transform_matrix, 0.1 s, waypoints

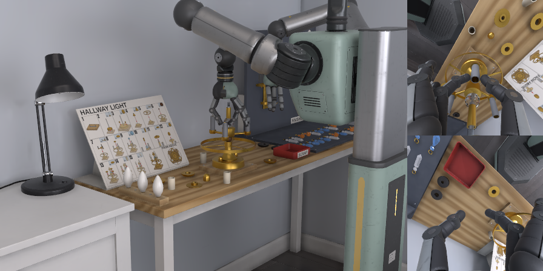R 483 -276 214, 0 -1 -100, -68 73 0, 37, tips 0 -28 145, 23 103 129, 0 27 146, -23 102 129. L 463 44 207, 0 -2 -100, 85 52 -1, 18, tips 0 19 145, 23 -78 145, 0 -16 146, -23 -77 145. Base. Camera -858 1639 630, 65 -73 -23, -75 -67 0
right matrix: -0.730 -0.683 0.001 0.483 -0.683 0.730 -0.005 -0.276 0.002 -0.005 -1.000 0.214; gripper: 0.037; thumb: 0.000 -0.028 0.145; index: 0.023 0.103 0.129; middle: 0.000 0.027 0.146; ring: -0.023 0.102 0.129
left matrix: -0.520 0.854 0.004 0.463 0.854 0.520 -0.017 0.044 -0.017 -0.005 -1.000 0.207; gripper: 0.018; thumb: 0.000 0.019 0.145; index: 0.023 -0.078 0.145; middle: 0.000 -0.016 0.146; ring: -0.023 -0.077 0.145
base: 0.000 0.000 0.000

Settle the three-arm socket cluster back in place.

right matrix: -0.736 -0.677 0.012 0.482 -0.677 0.736 0.001 -0.277 -0.009 -0.008 -1.000 0.214; index: 0.023 0.102 0.129; middle: 0.000 0.026 0.146
left matrix: -0.520 0.854 0.005 0.461 0.854 0.520 -0.017 0.069 -0.017 -0.004 -1.000 0.243; gripper: 0.027; thumb: 0.000 0.023 0.145; index: 0.023 -0.090 0.138; middle: 0.000 -0.021 0.146; ring: -0.023 -0.090 0.139
base: 0.000 0.000 0.001
